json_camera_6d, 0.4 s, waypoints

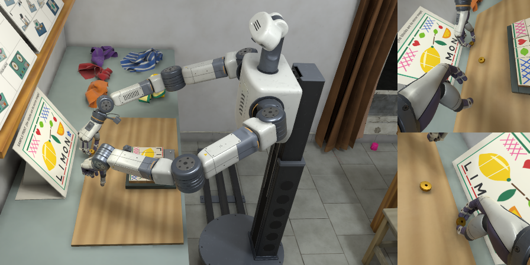R -480 80 1819, -8 79 61, -65 42 -63, 18, tips 15 29 124, 24 62 126, 6 62 125, -10 41 62, -22 40 56. L -394 180 1594, -8 79 61, 63 51 -58, 47, tips 15 -16 124, 24 -78 125, 6 -77 126, -10 -40 66, -22 -39 59. Base. Camera 2029, 7 -79 -61
{"right": {"position": [-0.480, 0.080, 1.819], "rotation": [0.757, 0.442, -0.482, -0.649, 0.421, -0.634], "gripper": 0.018, "thumb": [0.015, 0.029, 0.124], "index": [0.024, 0.062, 0.126], "middle": [0.006, 0.062, 0.125], "ring": [-0.010, 0.041, 0.062], "little": [-0.022, 0.040, 0.056]}, "left": {"position": [-0.394, 0.180, 1.594], "rotation": [0.771, -0.338, 0.540, 0.633, 0.508, -0.584], "gripper": 0.047, "thumb": [0.015, -0.016, 0.124], "index": [0.024, -0.078, 0.125], "middle": [0.006, -0.077, 0.126], "ring": [-0.010, -0.040, 0.066], "little": [-0.022, -0.039, 0.059]}, "base": [0.000, 0.000, 0.000]}

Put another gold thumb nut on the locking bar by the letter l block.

{"right": {"position": [-0.479, 0.073, 1.814], "rotation": [0.757, 0.441, -0.482, -0.649, 0.423, -0.633], "gripper": 0.002, "thumb": [0.017, 0.048, 0.118], "index": [0.023, 0.053, 0.122], "middle": [0.006, 0.054, 0.122], "ring": [-0.010, 0.041, 0.060], "little": [-0.021, 0.040, 0.055]}, "left": {"position": [-0.394, 0.180, 1.594], "rotation": [0.771, -0.338, 0.540, 0.633, 0.508, -0.585], "gripper": 0.047, "thumb": [0.015, -0.016, 0.124], "index": [0.024, -0.078, 0.125], "middle": [0.006, -0.077, 0.126], "ring": [-0.010, -0.040, 0.066], "little": [-0.021, -0.039, 0.060]}, "base": [0.000, 0.000, 0.000]}
